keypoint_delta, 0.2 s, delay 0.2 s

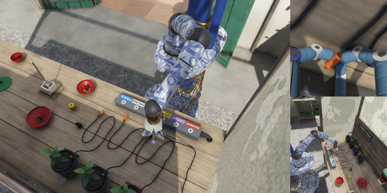R 6 1005 447, 1 100 1, -85 0 53, 10, tips 0 -17 132, 9 7 131, -5 8 130. Base. Camera 1805, -3 83 55, 100 4 0

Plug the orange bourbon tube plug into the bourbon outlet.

R505449504486501498502501487t500507497i495495497m503494497 B500500500
